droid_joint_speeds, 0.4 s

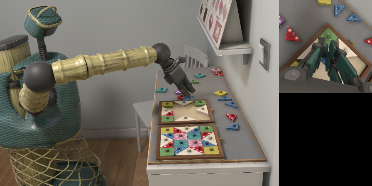R joints 137 48 52 96 -64 -55 5, 843 -258 92, 45 29 -84, 55 -84 0, 12. Torso joints 348. Base. Camera 904 -1588 629, -19 91 -37, 98 17 -9

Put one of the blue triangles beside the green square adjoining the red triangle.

[0.09, 0.36, -0.03, 0.04, -0.01, -0.17, -0.35, 1.00, 0.001, 0.000, 0.000, 0.000]
